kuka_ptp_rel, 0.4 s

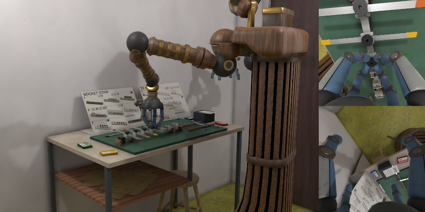R joints 102 116 -95 106 114 -79 -89, 451 -678 318, 0 0 -100, 0 100 0, 195, tips 0 -110 179, 109 0 179, 0 109 179, -109 0 179. L joints 46 106 -116 124 90 -60 -86, 548 199 88, 0 0 -100, 94 35 0, 20, tips 0 20 178, 20 0 177, 0 -20 178, -20 0 177. Torso joints 344. Base. Camera -612 1918 573, 53 -83 -17, -84 -54 0

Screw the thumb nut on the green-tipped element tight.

R: PTP_REL {A1 -0.01, A2 -0.05, A3 -0.07, A4 0.03, A5 -0.07, A6 0.06, A7 0.03}
L: PTP_REL {A1 0.19, A2 -0.28, A3 0.17, A4 -0.02, A5 -0.07, A6 -0.18, A7 -41.59}
L: GRIP(5.7)
L: SET_thumb({thumb_x 0.0, thumb_y 8.0, thumb_z 4.3})
L: SET_index({index_x 10.7, index_y 0.0, index_z 6.8})
L: SET_middle({middle_x -1.1, middle_y -11.5, middle_z 6.5})
L: SET_ring({ring_x -10.1, ring_y -0.2, ring_z 6.1})
SET_torso({t1 0.9})
